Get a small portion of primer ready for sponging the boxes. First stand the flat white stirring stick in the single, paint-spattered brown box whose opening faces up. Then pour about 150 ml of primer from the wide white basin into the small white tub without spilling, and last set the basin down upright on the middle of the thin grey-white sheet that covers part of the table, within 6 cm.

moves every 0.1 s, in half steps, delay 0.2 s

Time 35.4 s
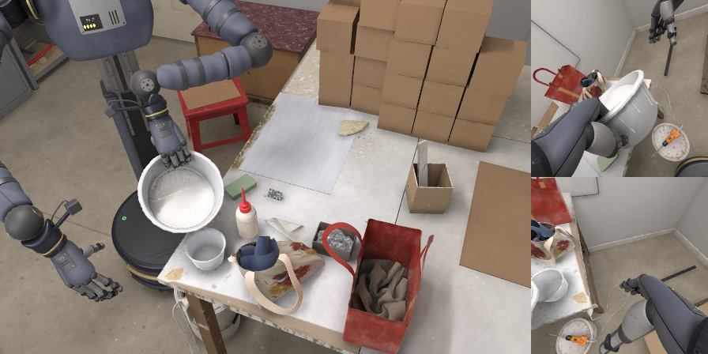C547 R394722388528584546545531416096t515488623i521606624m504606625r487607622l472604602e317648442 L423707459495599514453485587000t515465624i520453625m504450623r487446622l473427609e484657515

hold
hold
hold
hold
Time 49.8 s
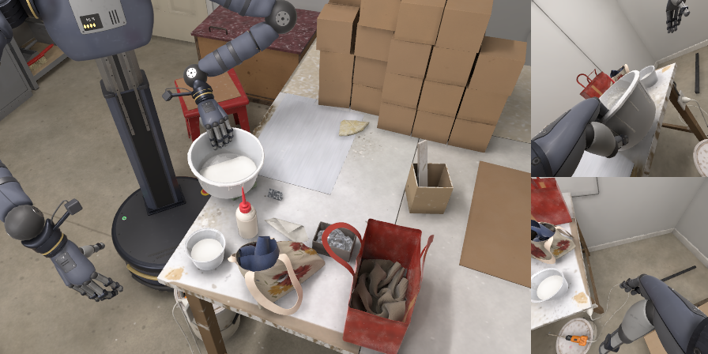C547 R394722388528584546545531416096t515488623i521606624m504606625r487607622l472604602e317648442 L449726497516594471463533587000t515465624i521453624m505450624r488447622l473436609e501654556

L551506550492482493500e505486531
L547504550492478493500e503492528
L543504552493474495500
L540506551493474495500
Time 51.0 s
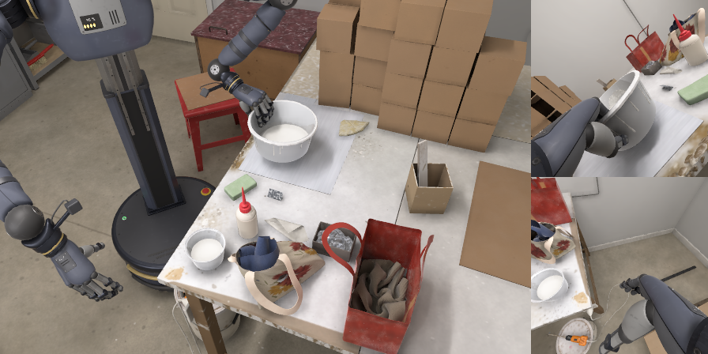C547 R394722388528584546545531416096t515488623i521606624m504606625r487607622l472604602e317648442 L484732530536590477429543556000t515465624i521453624m505450624r488447622l473436609e503646576

L542512541497482495500
L538516539497486495500
L535520536497492495500m500502499l501501500
L528522528497496495500
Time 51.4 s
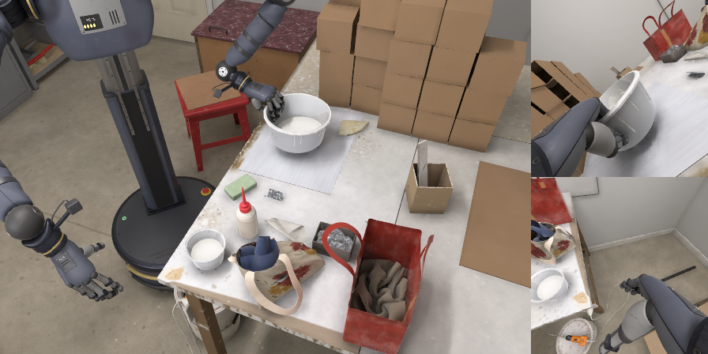C547 R394722388527584546545531416096t515488623i521606624m504606625r487607622l472604602e317648442 L494735539540590481422544544000t515465624i521453624m505450624r488447622l473436609e504644578

L521522523498498496500
L513520516
L507518510
L502514504
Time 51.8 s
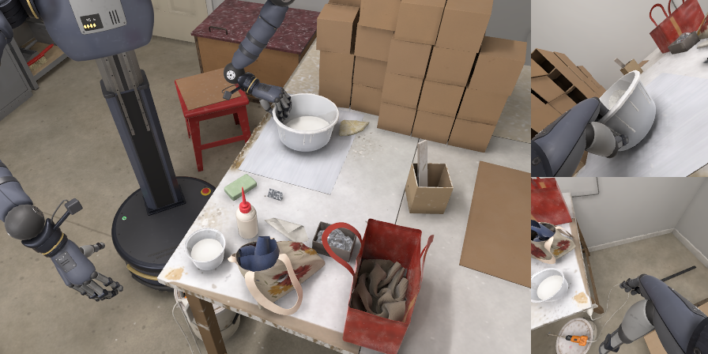C547 R394722388527584546545531416096t515488623i521606624m504606625r487607622l472604602e317648442 L500741545541589482421545541000t515465624i521453624m505451624r488447622l473436609e503645579

L501508502
L498506501
L498504501
hold
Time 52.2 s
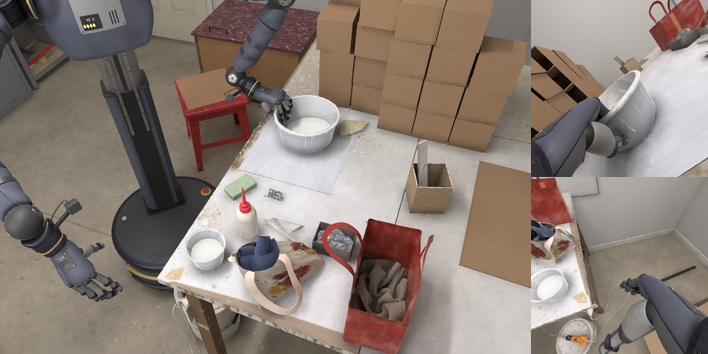C547 R393722388528584546545531416096t515488623i521606624m504606625r487607622l472604602e317648442 L501744546542589482421545541000t515465624i521453624m505451624r488447622l474436609e502647579

hold
L500496500496500497500
hold
L500498500
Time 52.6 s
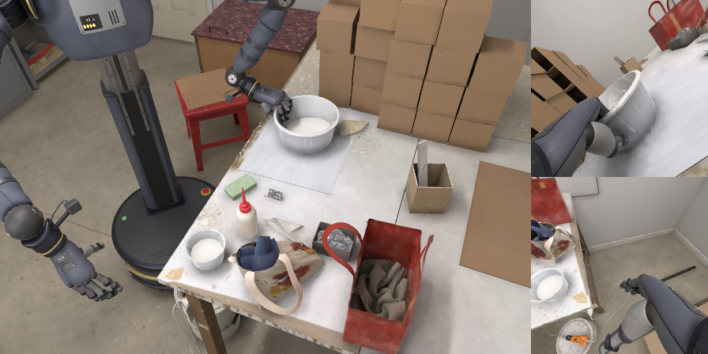C547 R394722388528584546545531416096t515488623i521606624m504606625r487607622l472604602e317648442 L500744546542589482421546542000t515465624i521453624m505451624r488447622l474436609e502647579

hold
L498496501m500501499l499500500
hold
hold
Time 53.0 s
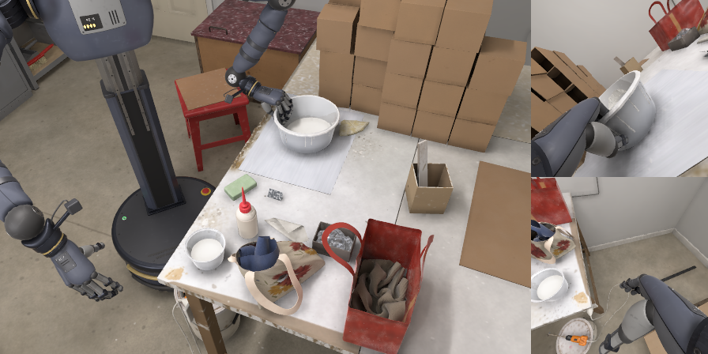C547 R394722388528584546545531416096t515488623i521606624m504606625r487607622l472604602e317648442 L501744546542589482421546542000t515465624i521453624m505451624r488447622l474436609e502647579

hold
L498496501496500497500
hold
hold
